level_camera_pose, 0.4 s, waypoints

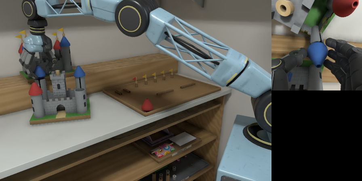R -446 267 1011, -16 98 11, -76 -5 -65, 48, tips 0 -35 175, 30 29 177, 0 37 178, -30 29 177. Camera 455, -1 34 94, 100 2 0
R388567503484598511424495435048t500500500i500500500m500500500r500500500

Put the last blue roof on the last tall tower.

R388570503484598511424495435033t500506499m500490498
